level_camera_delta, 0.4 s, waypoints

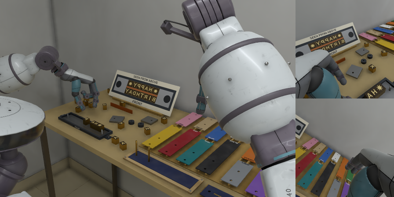R 176 275 670, 0 100 0, 64 0 77, 119, tips 21 -14 152, 30 130 154, 6 130 155. L -247 481 1097, 21 94 -28, -80 1 -60, 18, tips 21 -31 154, 23 -85 155, 9 -54 92. Base. Camera 562, 0 38 92, 100 -1 0

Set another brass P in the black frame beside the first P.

R500500500 L518497549524570506501t500501500i500501500m500500501 B500500500
